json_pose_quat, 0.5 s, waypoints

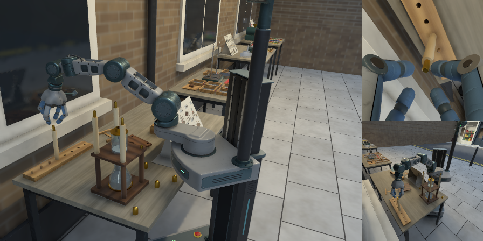R 637 -440 249, 16 -11 -98, 50 86 -2, 40, tips 0 -29 157, 29 0 158, 0 29 158, -30 0 158. Base. Camera 622 1020 835, -39 -84 -39, -92 40 6
{"arm": {"position": [0.637, -0.440, 0.249], "rotation": [0.094, 0.259, 0.961, -0.033], "gripper": 0.040, "thumb": [0.000, -0.029, 0.157], "index": [0.029, 0.000, 0.158], "middle": [0.000, 0.029, 0.158], "ring": [-0.030, 0.000, 0.158]}, "base": [0.000, 0.000, 0.000]}

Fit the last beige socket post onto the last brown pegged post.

{"arm": {"position": [0.636, -0.440, 0.158], "rotation": [0.095, 0.260, 0.960, -0.034], "thumb": [0.000, -0.030, 0.157], "ring": [-0.029, 0.000, 0.158]}}
